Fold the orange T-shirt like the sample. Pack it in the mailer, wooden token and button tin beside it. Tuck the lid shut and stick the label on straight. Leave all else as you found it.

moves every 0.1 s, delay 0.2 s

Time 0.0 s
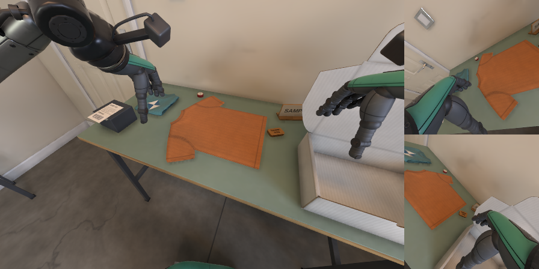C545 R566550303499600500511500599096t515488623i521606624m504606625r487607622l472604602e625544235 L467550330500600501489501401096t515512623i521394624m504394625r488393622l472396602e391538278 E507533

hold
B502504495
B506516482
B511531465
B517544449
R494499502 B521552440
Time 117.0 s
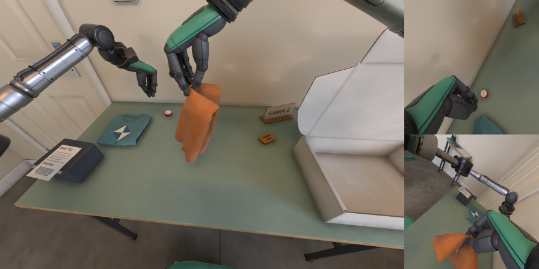C546 R492537321500600500401500510000t515538625i521553626m503551625r487547621l472549609e584519282 L449568376493600501441496419000t515459624i521449625m504451625r487450622l472447609e400542286 E507533

hold
hold
hold
hold
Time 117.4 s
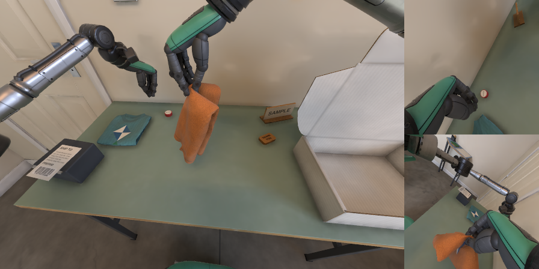C546 R492537321500600500401500510000t515538625i521553626m503551625r487547621l472549609e584519282 L449568376493600501441496419000t515459624i521449625m504451625r487450622l472447609e400542286 E507533

hold
B500498500
B500490500
B500476500
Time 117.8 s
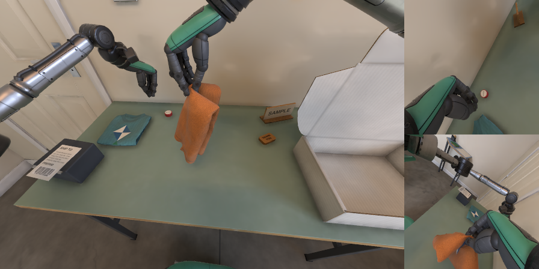C546 R492537321500600500401500510000t515538625i521553626m503551625r487547621l472549609e585519282 L449568376493600501441496419000t515459624i521449625m504451625r487450622l472447609e400542286 E507533

B500462500
B500450500
B500442500
B500438500
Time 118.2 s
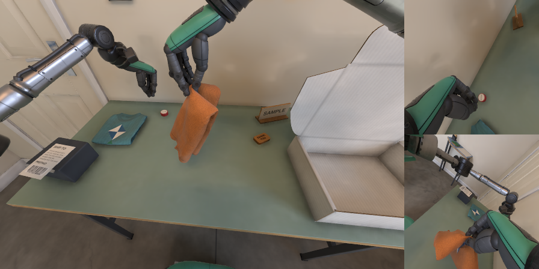C546 R492537321501600500401501510000t515538625i521553626m503551625r487547621l472549609e588519282 L449568376494600501441497419000t515459624i521449625m504451625r487450622l472447609e404542285 E506533

B500438500
B500441500
B500448500
B500457500
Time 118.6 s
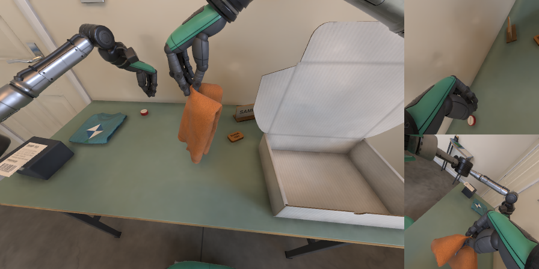C546 R492537321500600500401500510000t514538625i521553626m503551625r487547621l472549609e587519282 L449568376493600501441496419000t515459624i521449625m504451625r487450622l472447609e402542286 E507533

B500470499
B500484500
hold
hold
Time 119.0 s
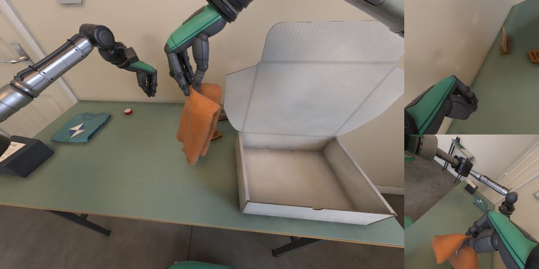C546 R492537321499600500401499510000t514538625i521553626m503551625r487547621l472549609e583519282 L448568376492600501441496419000t515459624i521449625m504451625r487450622l472447609e399542286 E507533

hold
hold
hold
hold
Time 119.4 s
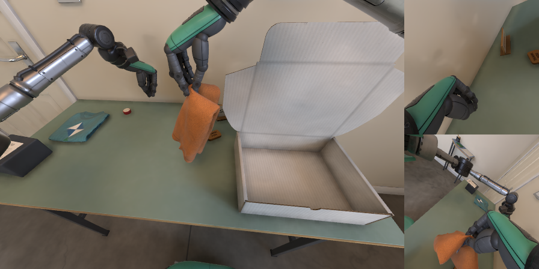C546 R492537321500600500401500510000t514538625i521553626m503551625r487547621l472549609e585519282 L449568376493600501441496419000t515459624i521449625m504451625r487450622l472447609e400542286 E507533

hold
hold
hold
hold
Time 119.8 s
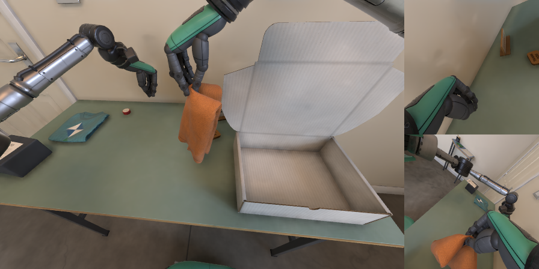C546 R492537321500600500401500510000t514538625i521553626m503551625r487547621l472549609e584519282 L449568376493600501441496419000t515459624i521449625m504451625r487450622l472447609e400542286 E507533

hold
hold
hold
E488501
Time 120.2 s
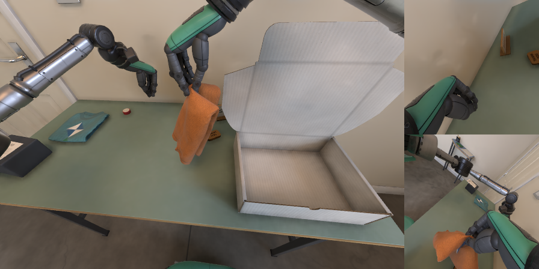C546 R492537321500600500401500510000t514538625i521553626m503551625r487547621l472549609e584519282 L449568376493600501441496419000t515459624i521449625m504451625r487450622l472447609e400542286 E507533

E461504
E429507
E405509
E402509
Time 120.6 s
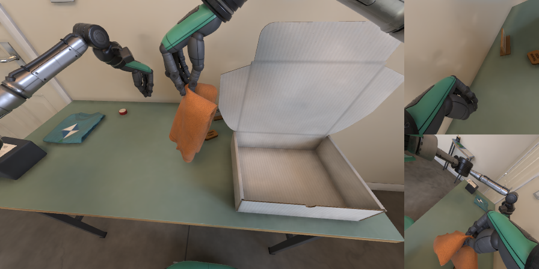C546 R485536320500600500400500503000t514538625i521553626m503551625r487547621l472549609e580519288 L438568372493600500448496415000t515459624i521449625m504451625r487450622l472447609e396541278 E502534

E421508
hold
hold
hold
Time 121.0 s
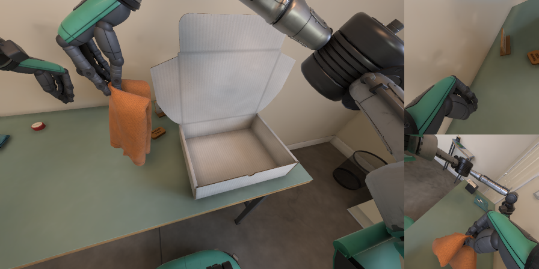C547 R451536308500600500406500465000t514538625i521553626m503551625r487547621l472549609e551518314 L388567338494600497484496401000t515459624i521449625m504451625r487450622l472447609e384541235 E479536

hold
hold
hold
hold
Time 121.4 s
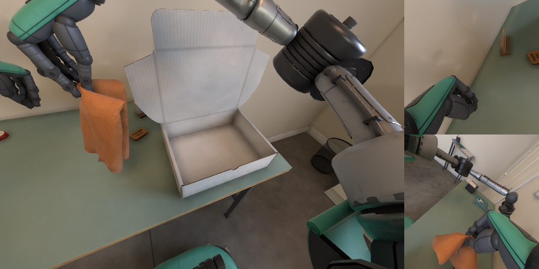C547 R449536307500600500407500462000t514538625i521553626m503551625r487547621l472549609e549518316 L385567335494600497486496401000t515459624i521449625m504451625r487450622l472447609e384541232 E478536

hold
hold
hold
hold
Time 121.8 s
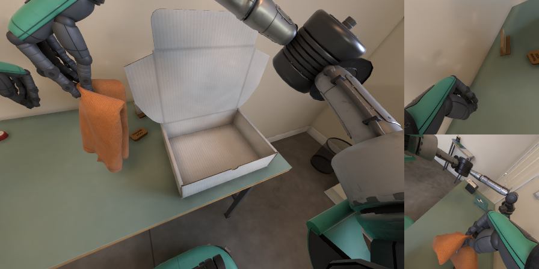C547 R449536307500600500407500462000t514538625i521553626m503551625r487547621l472549609e549518316 L385567335494600497486496401000t515459624i521449625m504451625r487450622l472447609e384541232 E478536

hold
hold
hold
hold
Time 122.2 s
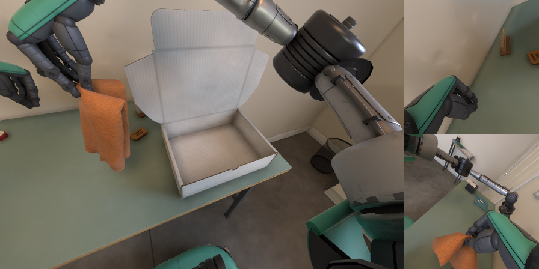C547 R449536307500600500407500462000t514538625i521553626m503551625r487547621l472549609e549518316 L385567335494600497486496401000t515459624i521449625m504451625r487450622l472447609e384541232 E478536

hold
hold
hold
hold
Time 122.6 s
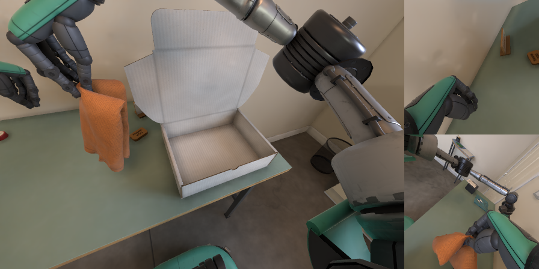C547 R449536307500600500407500462000t514538625i521553626m503551625r487547621l472549609e549518316 L385567335494600497486496401000t515459624i521449625m504451625r487450622l472447609e384541232 E478536

hold
hold
hold
hold
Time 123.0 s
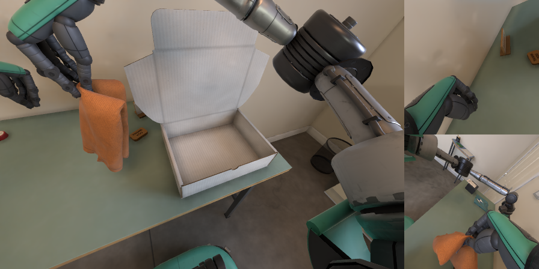C547 R449536307500600500407500462000t514538625i521553626m503551625r487547621l472549609e549518316 L385567335494600497486496401000t515459624i521449625m504451625r487450622l472447609e384541232 E478536

hold
hold
hold
R506496500
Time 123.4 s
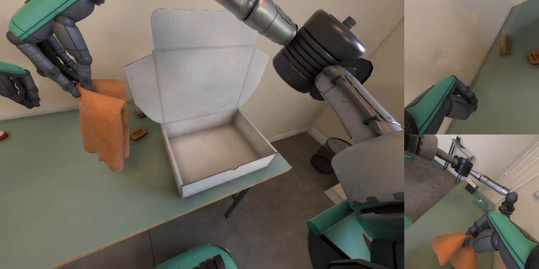C547 R449536307500600500407500462000t514538625i521553626m503551625r487547621l472549609e549518316 L385567335494600497486496401000t515459624i521449625m504451625r487450622l472447609e384541232 E478536

R513493500
R517491501
R519491501
R520491501
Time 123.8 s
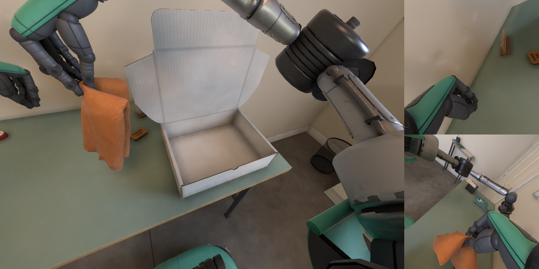C547 R454534307500600500407500462000t514538625i521553626m503551625r487547621l472549609e552518316 L385567335494600497486496401000t515459624i521449625m504451625r487450622l472447609e384541232 E478536

R521491501
R521493502
R522494503
R523496505e518499498
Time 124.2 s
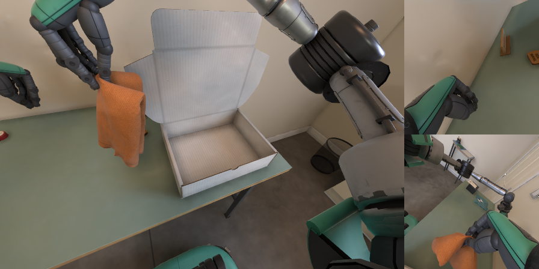C547 R462531308500600500407500462000t514538625i521553626m503551625r487547621l472549609e559518316 L385567335494600497486496401000t515459624i521449625m504451625r487450622l472447609e384541232 E478536

R524498506501500499500
R525499506501500498500
R526500506501500497500
R526499507501500497500
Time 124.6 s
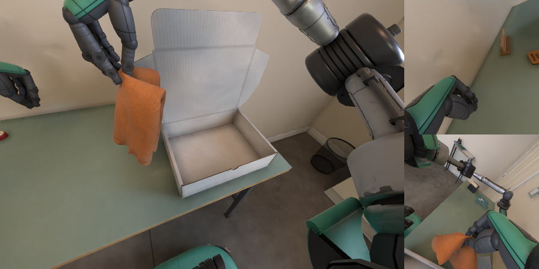C547 R470530310500600501407501462000t514538625i521553626m503551625r487547621l472549609e567519315 L385567335494600497486496401000t515459624i521449625m504451625r487450622l472447609e384541232 E478536

R526499508501500497500
R527500508501500497500
R528500508501500497500e520501494
R527499508e518500494
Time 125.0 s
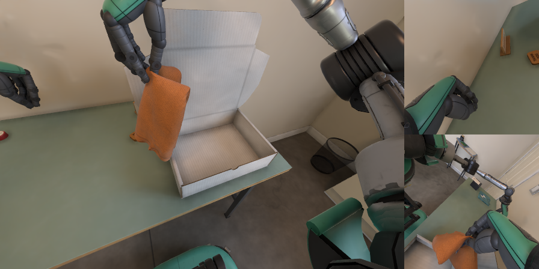C547 R481530313504600502407505463000t514538625i521553626m503551625r487547621l472549609e574520313 L385567335494600497486496401000t515459624i521449625m504451625r487450622l472447609e384541232 E478536

R527499509500500497500e516500494
R526500509501499497500
R525499509501499497500
R524501509502500494500
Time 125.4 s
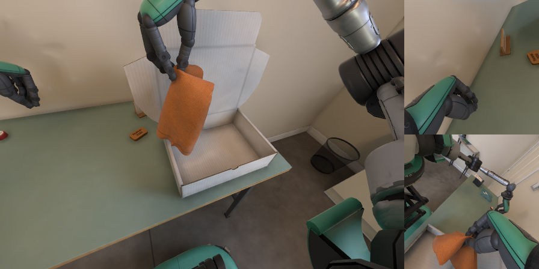C547 R493530317508600503408508463000t514538625i521553626m503551625r487547621l472549609e582521310 L385567335494600497486496401000t515459624i521449625m504451625r487450622l472447609e384541232 E478536

R522503509503500491500
R521506508504500490500
R520507508504500490500
R520509508504500490500
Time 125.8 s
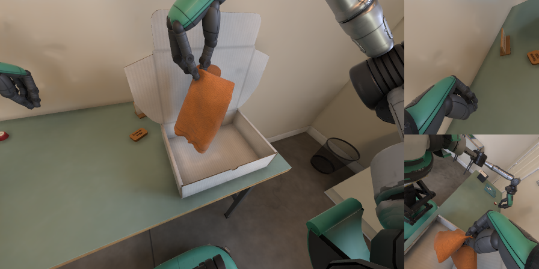C547 R503531321516598507409518462000t514538625i521553626m503551625r487547621l472549609e585521309 L385567335494600497486496401000t515459624i521449625m504451625r487450622l472447609e384541232 E478536

R519511507504500491500
R518512506504500491500
R517513506503500492500e507498496
R515513506503500492500e507498496
